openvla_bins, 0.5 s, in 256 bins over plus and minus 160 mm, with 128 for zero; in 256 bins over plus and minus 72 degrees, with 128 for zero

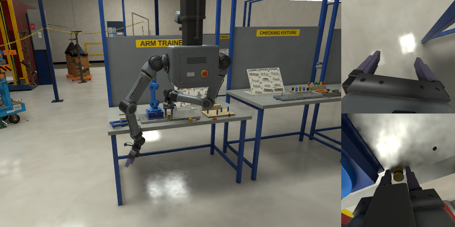R -16 22 2048, 2 95 32, 100 -2 0, 42. L -327 397 1826, -41 91 9, 16 -3 99, 94. Base. Camera 1456, -2 -95 -31

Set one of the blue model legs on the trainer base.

167 75 144 144 125 137 99 128 128 128 128 128 128 255 128 128 128
